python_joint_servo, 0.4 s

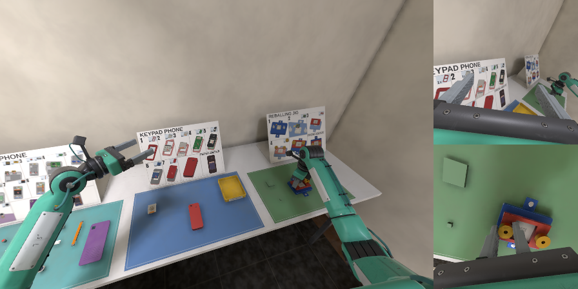R joints 23 33 -2 85 32 -107 142, 581 -487 863, 0 -1 -100, 59 -81 1, 24. L joints 17 38 -9 121 -106 41 -12, 603 196 1167, 68 -73 -7, -72 -68 14, 110. Torso joints 721. Base. Camera 140 -12 1524, 77 -11 -63, -14 -99 0
right.servo_j([0.399, 0.568, -0.029, 1.480, 0.551, -1.870, 2.485])
right.gripper.move(0.024)
left.servo_j([0.302, 0.670, -0.153, 2.120, -1.841, 0.719, -0.214])
left.gripper.move(0.110)
torso.move(0.721)
base.move(0.000, 0.000, 0.000)

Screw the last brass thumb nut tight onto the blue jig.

right.servo_j([0.400, 0.568, -0.029, 1.479, 0.552, -1.871, 2.484])
right.gripper.move(0.075)
